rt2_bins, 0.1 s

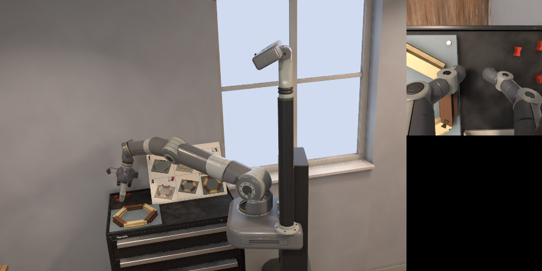R 778 -392 68, 27 5 -96, 26 -97 2, 25, tips 0 -25 176, 30 125 157, 0 23 178, -30 124 157. Base. Camera 15 1476 1007, 15 -94 -30, -99 -13 -7

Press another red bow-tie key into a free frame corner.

0 132 123 128 130 122 116 213 128 128 128 128 128 128 128 128 128 128 128 128 128 128 128
